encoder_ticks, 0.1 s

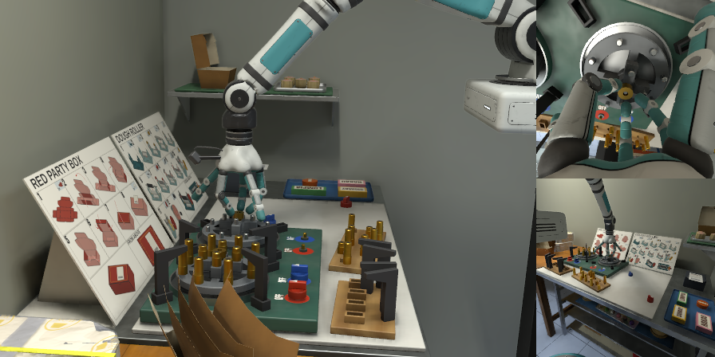R joints -8 62 77 0 42 138, 683 95 120, 0 0 -100, -65 -76 0, 30, tips 0 -23 146, 110 -36 131, 14 18 146, -13 19 146, -110 -36 131. Torso joints 828. Base. Camera 497 1464 525, 8 -97 -24, -100 -9 2
1952,2749,2919,2053,2523,3621,30,0,-23,146,110,-36,131,14,18,146,-13,19,146,-110,-36,131,828,0,0,2048

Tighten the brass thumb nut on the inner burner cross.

1952,2750,2919,2053,2523,3621,31,0,-24,146,113,-37,129,14,19,147,-13,20,147,-113,-37,129,828,0,0,2048
